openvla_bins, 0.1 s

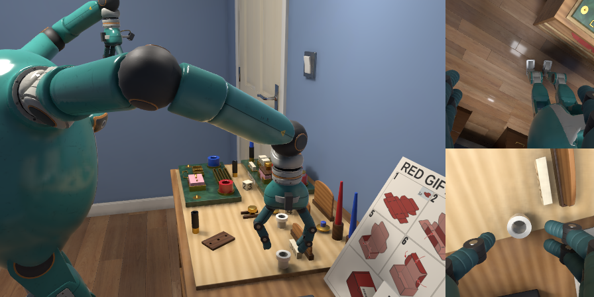R 132 202 777, 2 95 31, 100 -1 -5, 54, tips 0 -36 146, 12 35 147, -12 35 147. L -389 -287 1328, 3 95 30, 62 22 -75, 126, tips 0 75 145, 12 -74 147, -12 -74 147. Base. Camera 507, -3 -95 -31

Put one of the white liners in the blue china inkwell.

128 131 129 128 128 128 108 128 130 128 128 126 128 128 126 128 128 128 128 128 128 128 255 128 128 128 128 128 128 128 128 128 128 128 128
